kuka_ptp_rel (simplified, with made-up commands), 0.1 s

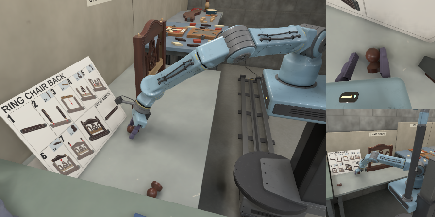R joints -48 81 -41 65 -88 -34 -42, 706 358 17, 43 23 -87, 48 -88 0, 55. Torso joints 517. Base. Camera 386 1045 573, 22 -82 -53, -96 -27 1

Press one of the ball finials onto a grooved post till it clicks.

PTP_REL {A1 -0.03, A2 -0.04, A3 0.02, A4 0.08, A5 0.03, A6 0.04, A7 -0.08}
